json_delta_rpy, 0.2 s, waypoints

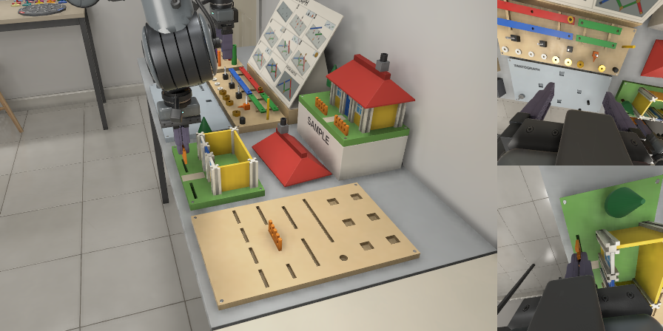R 113 -19 60, 0 -1 -100, 100 0 0, 5. L 300 280 196, 0 0 -100, 0 -100 0, 94. Base. Camera 2 -941 611, 24 80 -55, 95 -30 -1

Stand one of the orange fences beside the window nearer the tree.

{"right": {"position": {"x": -0.6, "y": 1.2, "z": -15.0}, "rotation": {"roll": 0.4, "pitch": 0.1, "yaw": 0.0}, "grip": 0.00}, "left": {"position": {"x": 0.2, "y": -0.1, "z": 0.0}, "rotation": {"roll": -0.1, "pitch": 0.0, "yaw": 0.0}}}
